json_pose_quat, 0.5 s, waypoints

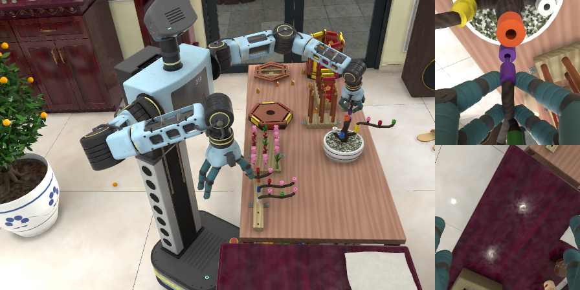R 455 -287 465, 0 0 -100, 47 88 0, 112, tips 19 -66 131, 19 66 131, -19 66 131, -19 -66 131. L 519 541 206, -4 32 -94, -100 -9 1, 8, tips 19 13 130, 19 -12 131, -19 -8 131, -19 13 130. Base. Camera 907 -858 1197, -49 59 -64, 82 57 -9
{"right": {"position": [0.455, -0.287, 0.465], "rotation": [0.001, -0.245, -0.970, 0.000], "gripper": 0.112, "thumb": [0.019, -0.066, 0.131], "index": [0.019, 0.066, 0.131], "middle": [-0.019, 0.066, 0.131], "ring": [-0.019, -0.066, 0.131]}, "left": {"position": [0.519, 0.541, 0.206], "rotation": [0.107, -0.729, 0.665, 0.127], "gripper": 0.008, "thumb": [0.019, 0.013, 0.130], "index": [0.019, -0.012, 0.131], "middle": [-0.019, -0.008, 0.131], "ring": [-0.019, 0.013, 0.130]}, "base": [0.000, 0.000, 0.000]}

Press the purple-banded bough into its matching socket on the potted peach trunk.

{"left": {"position": [0.519, 0.541, 0.197], "rotation": [0.107, -0.728, 0.665, 0.127], "gripper": 0.000, "thumb": [0.019, -0.007, 0.120], "index": [0.019, 0.020, 0.110], "middle": [-0.019, 0.021, 0.112], "ring": [-0.019, -0.015, 0.114]}}
